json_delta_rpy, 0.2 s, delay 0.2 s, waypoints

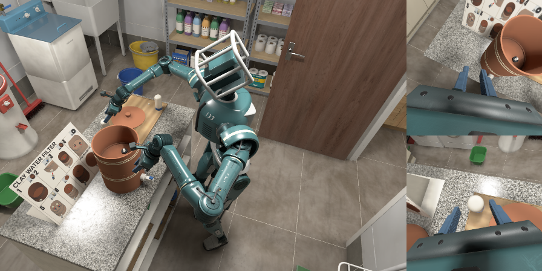R 580 -431 952, 57 -10 -81, -18 -98 -1, 66. L 464 137 1152, 54 -20 -82, -35 -94 0, 26. Base. Camera 460 878 2116, -24 -64 -73, -95 30 5

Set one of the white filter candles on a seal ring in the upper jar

{"right": {"position": {"x": 4.8, "y": -1.5, "z": -15.0}, "rotation": {"roll": -0.2, "pitch": -0.1, "yaw": 0.7}}, "left": {"position": {"x": -0.1, "y": -0.4, "z": 0.2}}, "base": {"forward": -0.2, "left": -0.1, "turn_left": 0.0}}
